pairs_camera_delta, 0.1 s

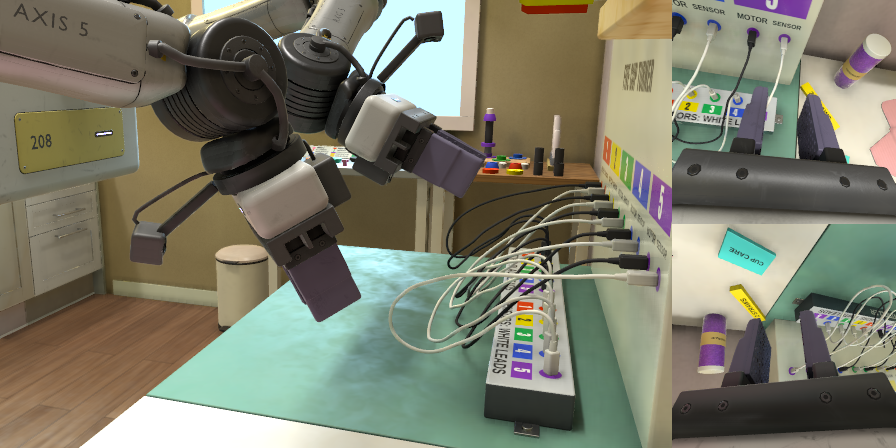R -9 49 491, 42 85 32, -29 -21 93, 30. L 118 -50 585, 85 50 -16, -30 21 -93, 30. Base. Camera 323, 1 -98 -22

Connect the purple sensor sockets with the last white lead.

done
